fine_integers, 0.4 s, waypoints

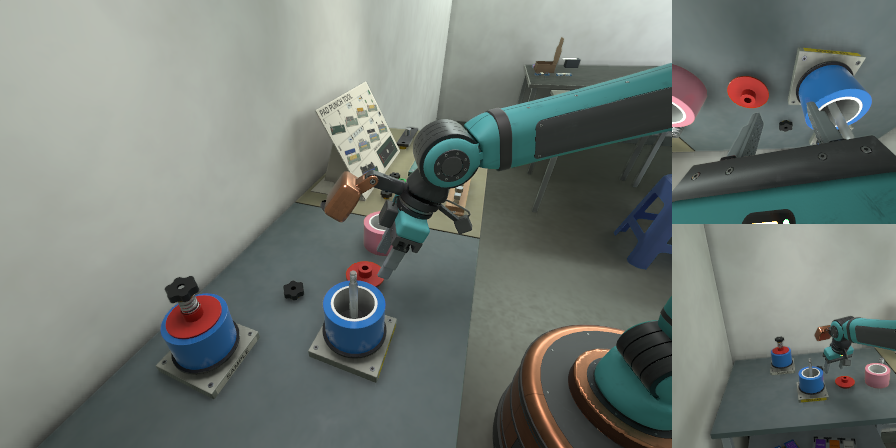R 629 317 134, 32 17 -93, -47 88 0, 62. Camera 448 736 527, 47 -68 -56, -84 -54 -5
62904,31714,13416,-6667,26997,1302,6211

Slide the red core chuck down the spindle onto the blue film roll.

69085,26071,7018,-5494,27662,914,6211
